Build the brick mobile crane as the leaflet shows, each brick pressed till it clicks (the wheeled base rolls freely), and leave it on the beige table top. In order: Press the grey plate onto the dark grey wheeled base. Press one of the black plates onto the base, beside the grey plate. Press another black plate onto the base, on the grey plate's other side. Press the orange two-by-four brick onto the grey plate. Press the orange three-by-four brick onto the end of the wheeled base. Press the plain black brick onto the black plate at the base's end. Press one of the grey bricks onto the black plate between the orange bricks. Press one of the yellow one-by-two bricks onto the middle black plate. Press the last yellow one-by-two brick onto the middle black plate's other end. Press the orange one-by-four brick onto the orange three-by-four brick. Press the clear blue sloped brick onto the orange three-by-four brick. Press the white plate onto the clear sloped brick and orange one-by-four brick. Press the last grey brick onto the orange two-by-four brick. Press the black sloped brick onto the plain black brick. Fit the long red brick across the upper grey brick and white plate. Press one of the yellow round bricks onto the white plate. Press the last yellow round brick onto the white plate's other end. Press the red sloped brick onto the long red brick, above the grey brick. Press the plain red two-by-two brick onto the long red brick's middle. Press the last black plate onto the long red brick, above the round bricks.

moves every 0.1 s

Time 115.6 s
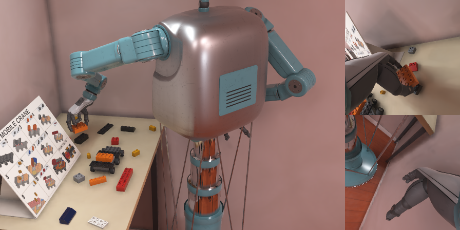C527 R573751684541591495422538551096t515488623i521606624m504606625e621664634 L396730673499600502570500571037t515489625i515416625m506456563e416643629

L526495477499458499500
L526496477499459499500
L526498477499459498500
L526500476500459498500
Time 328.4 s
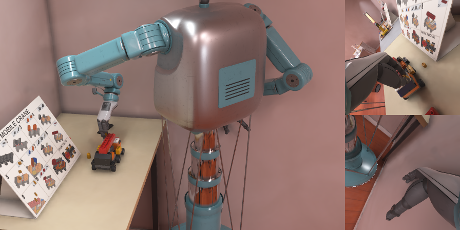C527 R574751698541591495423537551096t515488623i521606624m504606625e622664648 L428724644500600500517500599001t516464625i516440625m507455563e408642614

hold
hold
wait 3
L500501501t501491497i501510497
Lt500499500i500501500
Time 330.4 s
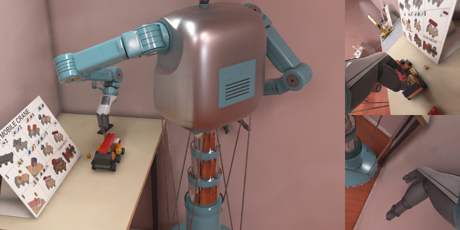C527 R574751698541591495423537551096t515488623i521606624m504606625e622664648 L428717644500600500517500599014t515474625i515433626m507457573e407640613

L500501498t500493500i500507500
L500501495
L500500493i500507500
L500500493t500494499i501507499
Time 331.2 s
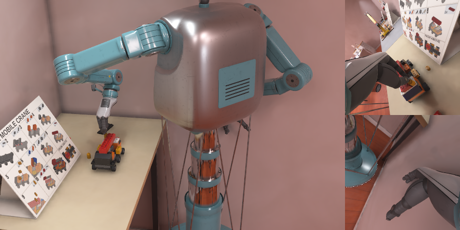C527 R574751698541591495423537551096t515488623i521606624m504606625e622664648 L429719641500600500517500599000t515461623i517447625m506456573e407640610

L500507501t499503501i499496501m500500501
L500506501t500497499i500503499
L500506500t501492497i502510496m500500497
Lt501490496i502514494
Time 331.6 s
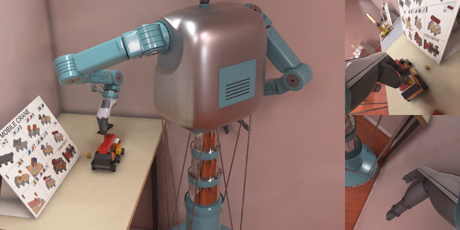C527 R575751698541591495423537551096t515488623i521606624m504606625e622664648 L428720641500600501517500599000t515456622i517447625m506456572e407640611

L500504499t501493497i502512495
L500500498t501494498i502511496m500500497
L500496498m500500497
L500492499m500500497
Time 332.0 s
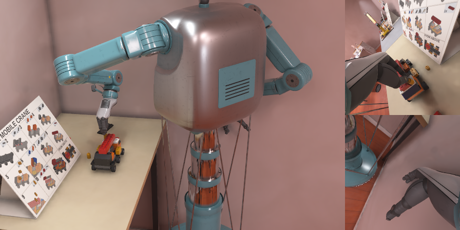C527 R574751698541591495423537551096t515488623i521606624m504606625e622664648 L428719641500600500517500599000t515458622i517448624m506456568e407640610

L500491500t501493498m500500497
Lt500504502i499496501m500500506
hold
hold
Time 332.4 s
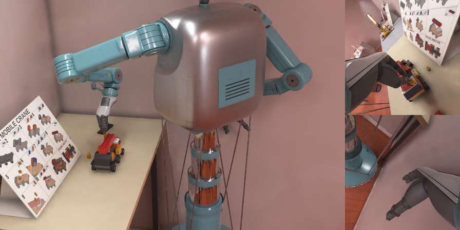C527 R574751698541591495423538551096t515488623i521606624m504606625e622664648 L428717641500600500517500599000t515461624i516445625m506456573e407639610

L500493500t500505501i499495501e498494501
L500488500500499500500t500509500i499491500m500500501
L497492500500492500500t500513500i499488500
L494500499500483500500
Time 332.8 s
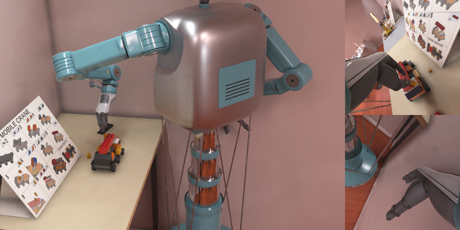C527 R574751698541591495423537551096t515488623i521606624m504606625e622664648 L428714641500600500509500600010t515471624i515436625m506456574e406637609

L490506499500473499500
L487508499500465499500
L485509498500461500500i500499500
L485510498500460500500
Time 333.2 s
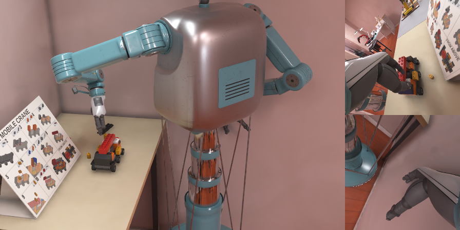C527 R574751698541591495423537551096t515488623i521606624m504606625e622664648 L422717640500600500460500592016t515475624i515432625m506456574e406636605

L485510498500459500500
L485509498500459500500
L484509498500459500500
L484509499500459500500
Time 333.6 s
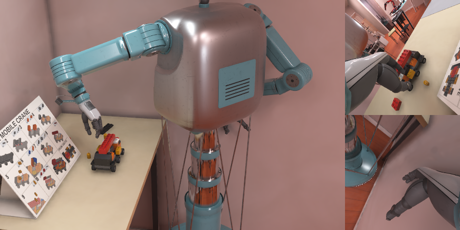C527 R574751698541591495423537551096t515488623i521606624m504606625e622664648 L416721639500600500415500553016t515475624i515432625m506456574e407636598

L485510498500459500500
L485510498501459500500
L486509498501459500500
L487508498500459500500
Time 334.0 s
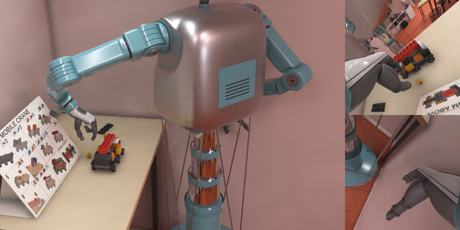C527 R574751698541591495423537551096t515488623i521606624m504606625e622664648 L410725638500600500400500497016t515475624i515432625m506456574e408635591

L489507499500459500500
L490507499500459500500
L489510498501461500500
L487513498501464500500
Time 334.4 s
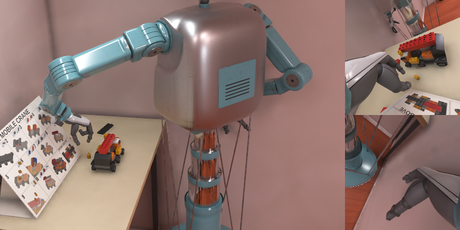C527 R574751698541591495423537551096t515488623i521606624m504606625e622664648 L405729637501600500418501442016t515475624i515432625m506456574e410633584

L489513499500470501500
L494510499500478501500
L499505499500489500500
hold
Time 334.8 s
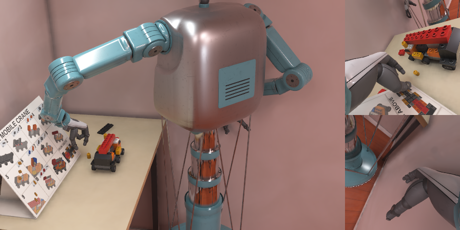C527 R574751698541591495423537551096t515488623i521606624m504606625e622664648 L403732637500600500436500423016t515475624i515432625m506456574e412632581

L500500501501500500500
hold
L500500500
hold
hold
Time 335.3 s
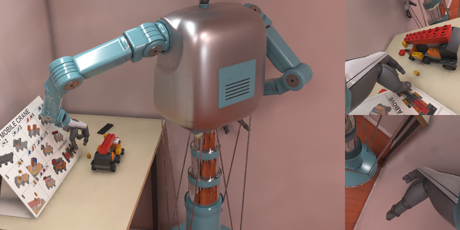C527 R574751698541591495423537551096t515488623i521606624m504606625e622664648 L403732637500600501436501423016t515475624i515432625m506456574e412633581

L509507499
L517513497
L519517497
L514518498e500507505
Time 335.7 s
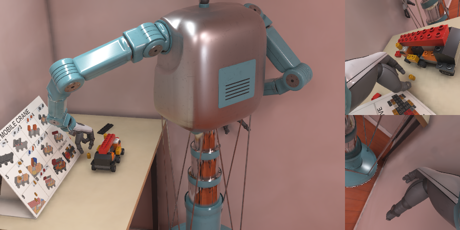C527 R574751698541591495423537551096t515488623i521606624m504606625e622664648 L409738636500600501436501423016t515475624i515432625m506456574e412634581

L508518499
L502515500
L501510499
hold
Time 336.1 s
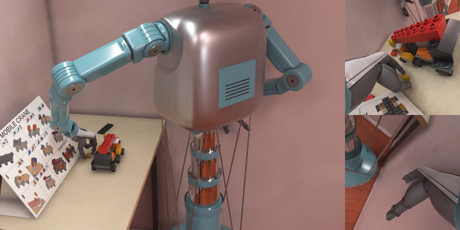C527 R574751698541591495423538551096t515488623i521606624m504606625e622664648 L410743636500600501436501423016t515475624i515432625m506456574e412638583

hold
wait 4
Lt500495500i500505500
hold
Li500505500
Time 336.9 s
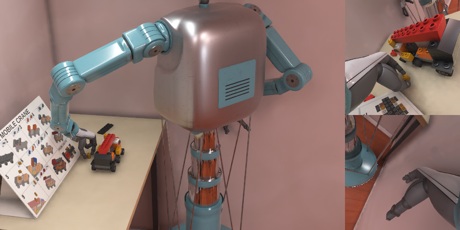C527 R574751698541591495423537551096t515488623i521606624m504606625e622664648 L410743636500600501436501423010t515471624i515436626m506456574e412638583

Lt500496500i500506500
Lt500496500i500506500
Li500506500
Lt500496500
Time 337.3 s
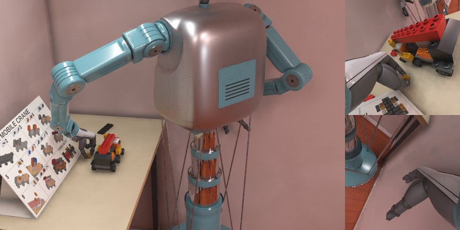C527 R574751698541591495423537551096t515488623i521606624m504606625e622664648 L410743636500600501436501423005t515468624i515441626m506456574e412638583

Lt501495499i501507498m500500499
Lt501488496i502513495m500500497
Lt502482493i503519492
Li503517493m500500497
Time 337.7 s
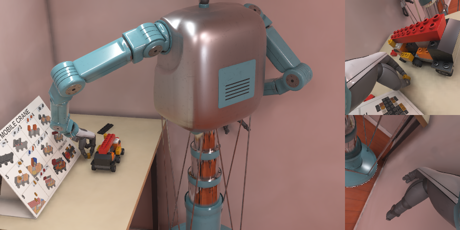C527 R574751698541591495423537551096t515488623i521606624m504606625e622664648 L410743636500600501436501423003t515468624i516443625m506456572e412638583

L500500500t502481494i503518493m500500497
Lm500500497
Lm500500497
L500494500
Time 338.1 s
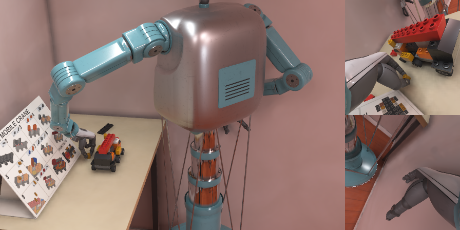C527 R574751698541591495423537551096t515488623i521606624m504606625e622664648 L410743636500600501436501423003t515467624i516442626m506456569e412638583

L502483500m500500497
L503474501500505500500
L506472501500514500500
L508472501500524500500m500500497
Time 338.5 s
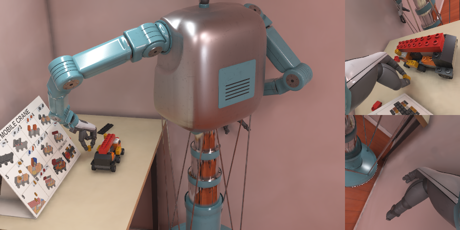C527 R574751698541591495423537551096t515488623i521606624m504606625e622664648 L412733636500600501427501432003t515467624i516442626m506456566e412632580

L509473501500532500500
L509472501500537500500
L511470501499539500500
L512468501499539500500
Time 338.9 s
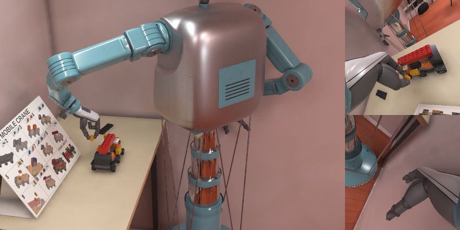C527 R574751698541591495423538551096t515488623i521606624m504606625e622664648 L416722637500600501404500471003t515467624i516442626m506456564e410629582

L513467502499539499500
L513467502499539499500
L513467502500539500500
L513469502500539500500
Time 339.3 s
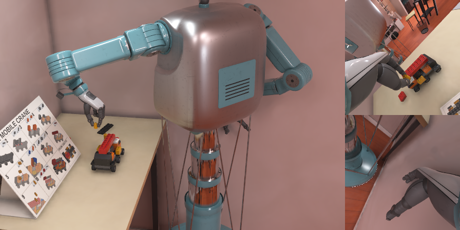C527 R574751698541591495423538551096t515488623i521606624m504606625e622664648 L421708637500600501404500526003t515467624i516442626m506456564e408628586

L513474502499539500500
L514481502499538499500e495501522
L515488502499538499500e496504523
L518499502499538500500
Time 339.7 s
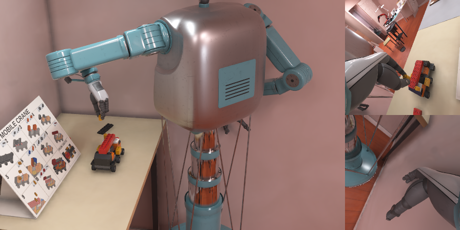C527 R574751698541591495423538551096t515488623i521606624m504606625e622664648 L427700638500600500437500578003t515467624i516442626m506456564e406629594

L522511502500538500500
L523519503500538500500
L522522503499538500500
L519522502499537500500e504518528
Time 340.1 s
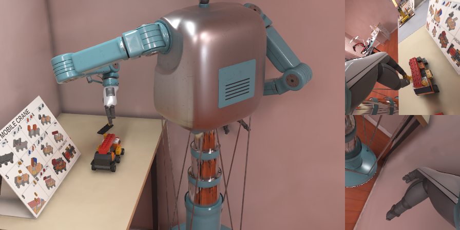C527 R574751698541591495423538551096t515488623i521606624m504606625e622664648 L436707640500600499488501599003t515467624i516442626m506456564e406637606

L515519501500534500500e504510528
L512518501501525500500e503506523
L510521501500512500500
L507518501
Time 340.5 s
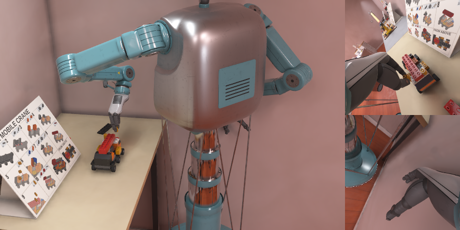C527 R574751698541591495423538551096t515488623i521606624m504606625e622664648 L441716641500600499517501598003t515467624i516442626m506456564e408641615

L503509500
L501502500
hold
hold
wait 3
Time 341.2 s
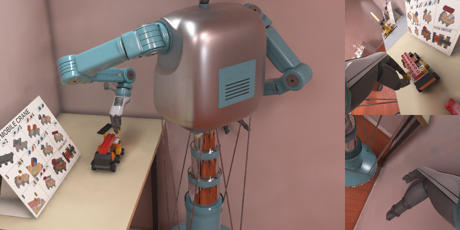C527 R574751698541591495423538551096t515488623i521606624m504606625e622664648 L442717641500600499517501599003t515467624i516442626m506456564e408643616

L500502498
L500505497501500501500
L500508498
L500510499
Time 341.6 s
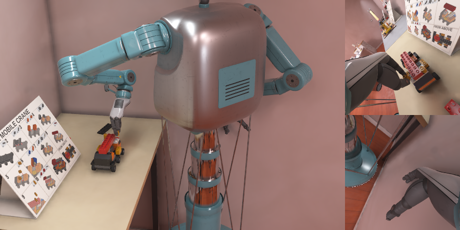C527 R574751698541591495423537551096t515488623i521606624m504606625e622664648 L442719640499600500517500599003t515467624i516442626m506456564e409643616

L500510500
L499509500
L499506500
hold
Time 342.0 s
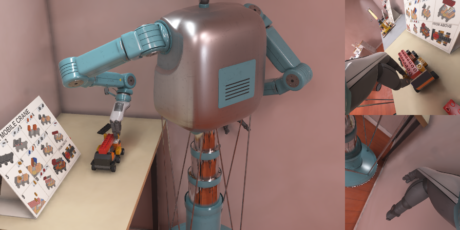C527 R574751698541591495423537551096t515488623i521606624m504606625e622664648 L441722640499600500517500599003t515467624i516442626m506456564e409645616

L499501501
hold
L499500500
L499500500
hold
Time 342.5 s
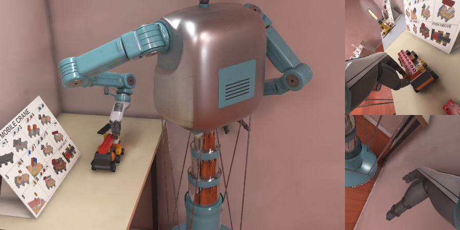C527 R574751698541591495423537551096t515488623i521606624m504606625e622664648 L441723640499600500517500599003t515467624i516442626m506456564e409645616

hold
hold
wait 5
L500501499499500499500
hold
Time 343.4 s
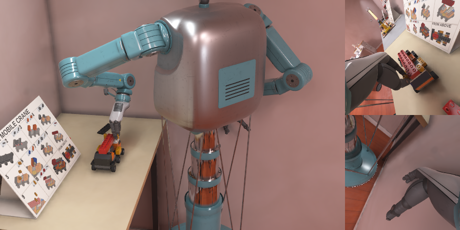C527 R574751698541591495423537551096t515488623i521606624m504606625e622664648 L441723640500600500517500599003t515467624i516442626m506456564e409645616

L500501500
hold
L500501500
hold
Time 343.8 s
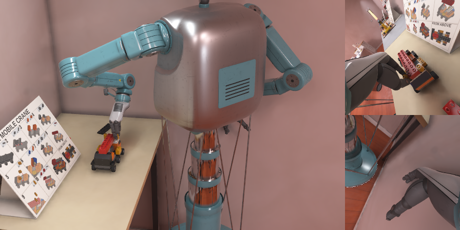C527 R574751698541591495423537551096t515488623i521606624m504606625e622664648 L441723640500600499517501599003t515467624i516442626m506456564e409645616

L500502500
L500505500
L500507501
hold
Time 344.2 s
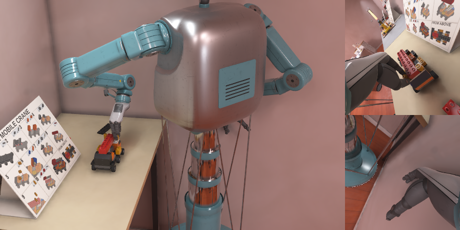C527 R574751698541591495423537551096t515488623i521606624m504606625e622664648 L441724640500600499517501599003t515467624i516443626m506456564e410645616

hold
hold
L499503499
hold
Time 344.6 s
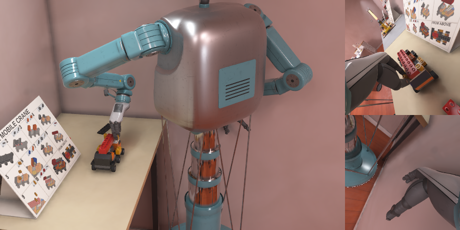C527 R574751698541591495423537551096t515488623i521606624m504606625e622664648 L441724640500600499517501599003t515467624i516442626m506456564e410645616

hold
hold
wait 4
L500502500t501491497i501509497
L500501501t500501500i500501500
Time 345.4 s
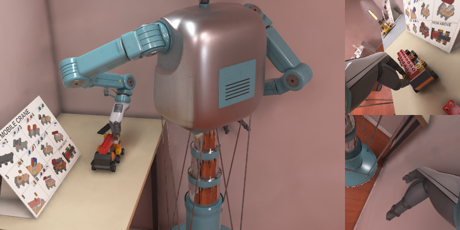C527 R574751698541591495423537551096t515488623i521606624m504606625e622664648 L441724640500600499517501599003t515467624i516442626m506456564e410645616

Li500499500
L500500501t500501500i500498500
L500498500t500501500i500497500
L500495500t500502500i499497500
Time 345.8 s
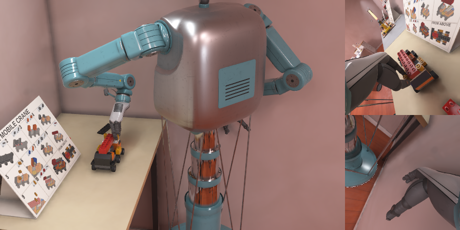C527 R574751698541591495423538551096t515488623i521606624m504606625e622664648 L441723640500600499517501599007t515470624i516440626m506456564e409645616

L500491500t500506500i499492500m500500502
L500488500t500505500i499494500m500503504
L500487500t501502500m500501507
L500488500m500500505
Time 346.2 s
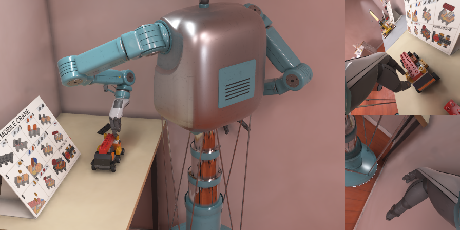C527 R574751698541591495423537551096t515488623i521606624m504606625e622664648 L441718640500600500517500599014t515474624i515433626m507458569e409643615

L500493500t500499500m500500504
Lm500500502
L500500500m500500502
Lm500500502
hold
L499500499t500495500i501507500m500499502
